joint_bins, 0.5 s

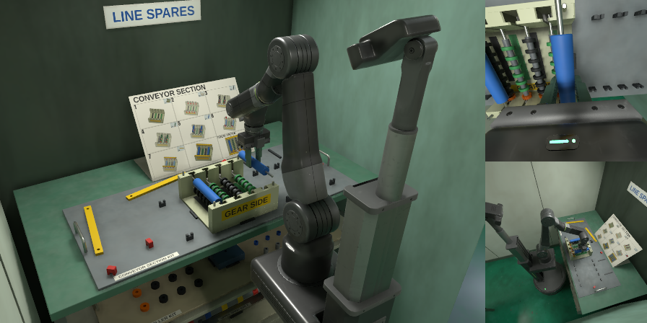R joints -1 25 97 -1 58 -3, 475 -57 152, 0 -1 -100, 8 -100 1, 31. Torso joints 479. Base. Camera -639 606 873, 76 -42 -49, -48 -88 1

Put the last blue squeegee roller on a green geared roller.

117 134 135 128 114 139 0 128 128 128 128
